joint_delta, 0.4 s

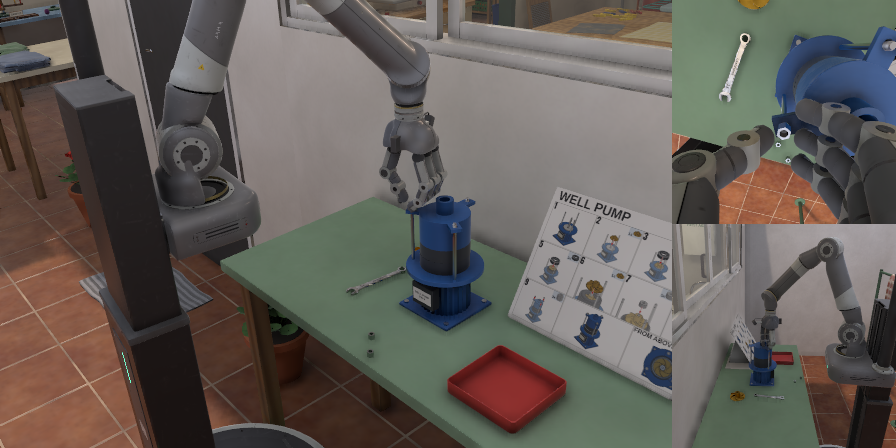R joints 16 16 -8 120 -10 51 28, 470 -174 271, 0 0 -100, 38 -92 0, 18, tips 0 -22 176, 30 19 178, 0 20 179, -30 19 178. Torso joints 839. Camera -330 -1245 891, 44 78 -45, 85 -53 -8

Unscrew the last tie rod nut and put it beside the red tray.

R418506408499540504951501t500500500i500500500m500500500r500500500
